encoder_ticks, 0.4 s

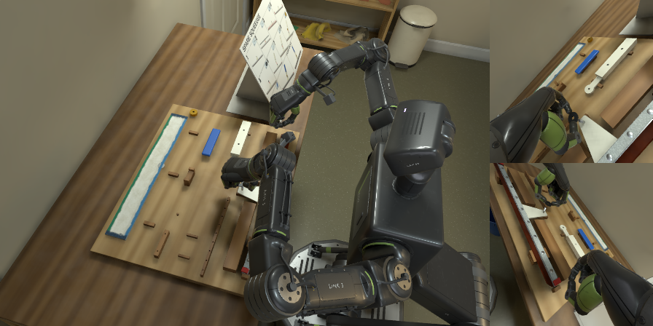R joints 127 71 -94 128 -77 73 -152, 367 -208 67, 0 1 -100, 84 54 0, 0, tips 17 40 106, 20 51 107, 6 44 68, -10 42 61, -22 40 54. L joints 123 32 -94 114 86 -77 70, 433 42 67, 0 1 -100, -97 26 0, 8, tips 18 -30 107, 18 -62 108, 6 -44 65, -10 -42 57, -21 -41 52. Torso joints 198. Base. Camera 289 621 945, 13 -59 -79, -96 -27 4
3496,2856,980,3505,1169,2883,321,0,17,40,106,20,51,107,6,44,68,-10,42,61,-22,40,54,3445,2412,980,3348,3032,1168,2844,8,18,-30,107,18,-62,108,6,-44,65,-10,-42,57,-21,-41,52,198,0,0,2048

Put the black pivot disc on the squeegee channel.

3496,2855,980,3506,1169,2883,322,0,18,42,105,20,50,106,6,44,67,-10,42,60,-21,41,55,3443,2406,981,3363,3028,1168,2866,0,18,-33,105,19,-57,105,6,-44,64,-10,-43,57,-21,-41,52,198,0,0,2048
